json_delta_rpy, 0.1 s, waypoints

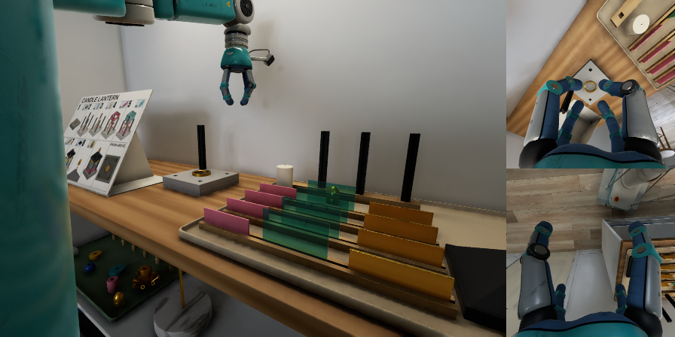R 354 -246 1050, 0 0 -100, 50 86 0, 126, tips 0 -73 123, 72 0 123, 0 72 123, -72 0 123. L 500 595 1034, 1 2 -100, 28 -96 -2, 36, tips 0 25 123, 25 0 123, 0 -24 123, -25 0 123. Base. Head 51 12. Camera 136 73 984, 61 76 -21, 78 -63 0

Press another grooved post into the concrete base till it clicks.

{"right": {"position": {"x": 0.7, "y": 0.2, "z": -0.6}, "rotation": {"roll": -0.1, "pitch": 0.1, "yaw": 0.4}}, "left": {"position": {"x": 50.6, "y": -109.7, "z": -21.7}, "rotation": {"roll": 0.4, "pitch": 0.0, "yaw": -0.6}, "grip": 0.29, "thumb": {"thumb_x": 0.0, "thumb_y": 0.7, "thumb_z": -0.3}, "index": {"index_x": 0.1, "index_y": 0.0, "index_z": 0.0}, "middle": {"middle_x": 0.0, "middle_y": -0.1, "middle_z": 0.0}, "ring": {"ring_x": -0.3, "ring_y": 0.0, "ring_z": 0.1}}, "head": {"pan": -0.3, "tilt": 0.0}}
